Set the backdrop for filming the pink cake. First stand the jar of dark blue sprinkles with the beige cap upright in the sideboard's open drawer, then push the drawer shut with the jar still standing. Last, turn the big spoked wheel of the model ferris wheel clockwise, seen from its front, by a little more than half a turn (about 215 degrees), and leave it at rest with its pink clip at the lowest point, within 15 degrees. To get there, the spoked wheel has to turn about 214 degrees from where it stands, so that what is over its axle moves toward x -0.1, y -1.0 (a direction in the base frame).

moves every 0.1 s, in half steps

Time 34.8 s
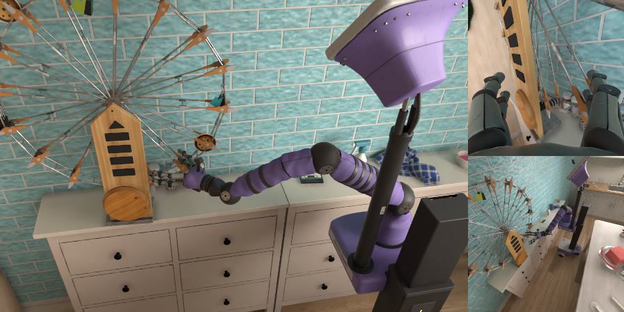C538 R443735536413495550549504587126t518426646i518574647m482574646r482426647e568695498

R514502437
R523508434501500498500
R534512431
R544518434501500498500
R550522436501500498500e524486464
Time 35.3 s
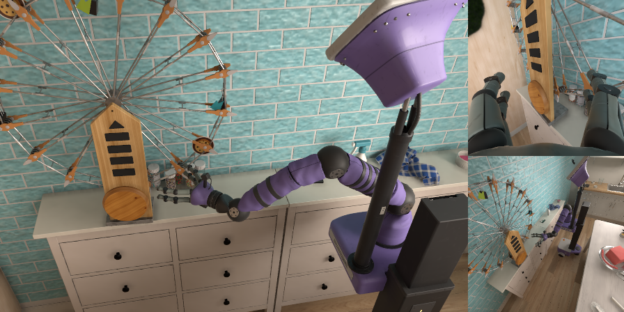C538 R450738517413496549549504587126t518426646i518574647m482574646r482426647e572692490

R548522442501500496500e524488466
R544518449
R530512464
R518508476e505494497
R509504490
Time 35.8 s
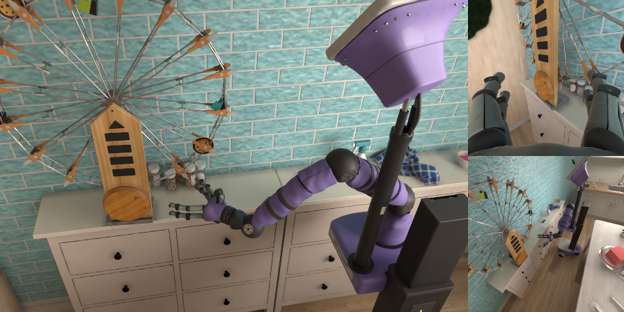C538 R460743505413497549549502587126t518426646i518574647m482574646r482426647e577689484

hold
R500500500
R498500499501500498500
hold
hold
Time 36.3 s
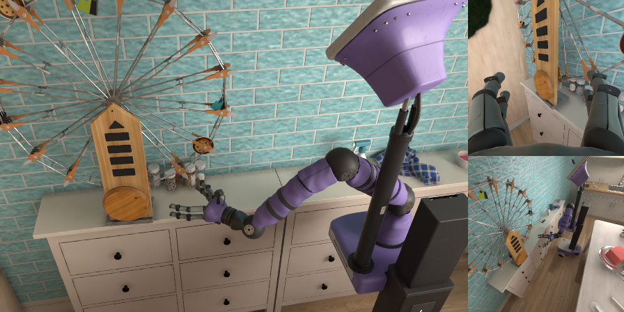C538 R461743505413497549549502587126t518426646i518574647m482574646r482426647e577689484

hold
hold
hold
hold
hold
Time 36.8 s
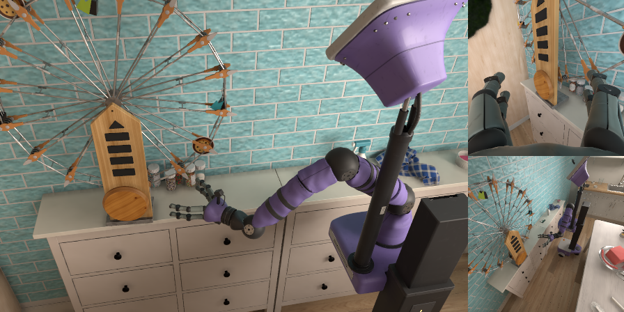C538 R461743505413497549549502587126t518426646i518574647m482574646r482426647e577689484

hold
hold
hold
hold
hold
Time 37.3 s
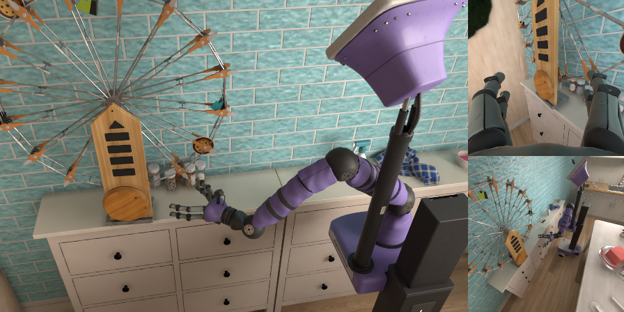C538 R461743505413497549549502587126t518426646i518574647m482574646r482426647e577689484

done
